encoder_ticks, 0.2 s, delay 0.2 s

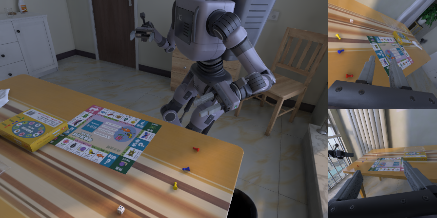R joints 1 32 -12 140 -103 47 -30, 352 -69 247, 41 91 -7, 91 -41 1, 94. L joints -42 17 65 124 -88 55 -18, 279 523 154, 93 -3 -36, 14 -90 42, 34. Torso joints 331. Camera 588 1043 518, -28 -80 -53, -95 30 4
2056,2410,1909,3639,873,2579,1704,94,1573,2239,2788,3462,1042,2672,1839,34,331

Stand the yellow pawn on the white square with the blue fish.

2055,2410,1908,3639,874,2579,1704,94,1693,2391,2636,3446,505,2729,2324,34,331
